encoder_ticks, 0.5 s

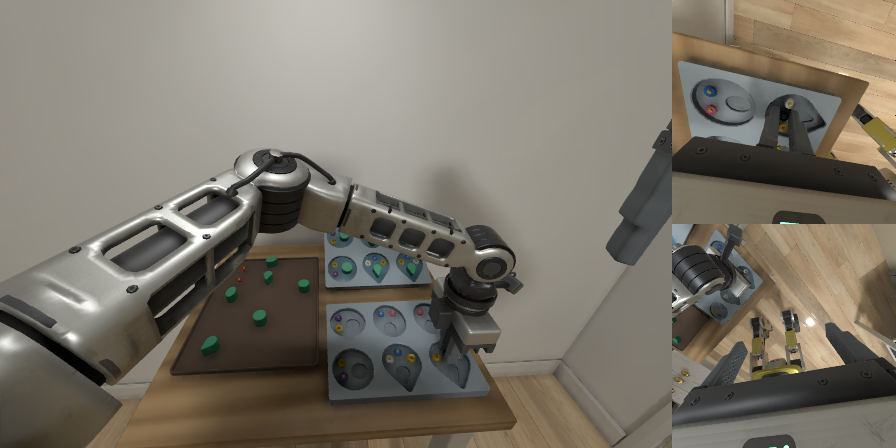R joints 140 37 -102 102 -47 101 -115, 344 -138 334, 0 0 -100, 0 -100 0, 110. L joints 97 7 -110 81 101 -72 10, 456 -13 23, 0 0 -100, -87 -49 0, 14. Torso joints 332. Base. Camera 121 40 431, 78 39 -49, 44 -90 0
3646,2470,890,3211,1513,3194,740,110,3156,2128,791,2965,3196,1229,2163,14,332,0,0,2048

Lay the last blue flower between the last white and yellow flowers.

3646,2470,890,3210,1513,3194,740,110,3153,2128,790,2964,3195,1230,2162,24,332,0,0,2048
